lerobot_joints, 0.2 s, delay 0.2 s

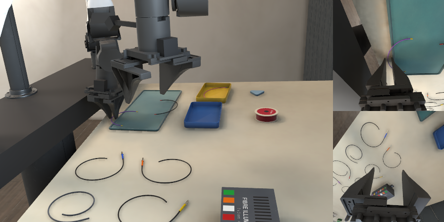R joints 10 29 75 77 91 48, 418 -206 165, -1 -2 -100, 61 79 -2, 75. L joints 59 26 116 33 82 -29, 222 31 13, -8 -14 -99, 100 2 -8, 15. Camera 661 -813 380, -30 88 -36, 95 29 -7
{"right_j1.pos": 10.1, "right_j2.pos": 29.3, "right_j3.pos": 74.6, "right_j4.pos": 76.8, "right_j5.pos": 90.9, "right_j6.pos": 47.8, "right_grip.pos": 100, "left_j1.pos": 58.6, "left_j2.pos": 25.7, "left_j3.pos": 116.5, "left_j4.pos": 33.3, "left_j5.pos": 82.0, "left_j6.pos": -29.4, "left_grip.pos": 20}

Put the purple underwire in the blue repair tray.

{"right_j1.pos": 10.1, "right_j2.pos": 29.3, "right_j3.pos": 74.6, "right_j4.pos": 76.8, "right_j5.pos": 90.9, "right_j6.pos": 47.8, "right_grip.pos": 100, "left_j1.pos": 58.6, "left_j2.pos": 25.7, "left_j3.pos": 116.5, "left_j4.pos": 33.1, "left_j5.pos": 82.4, "left_j6.pos": -29.3, "left_grip.pos": 16}
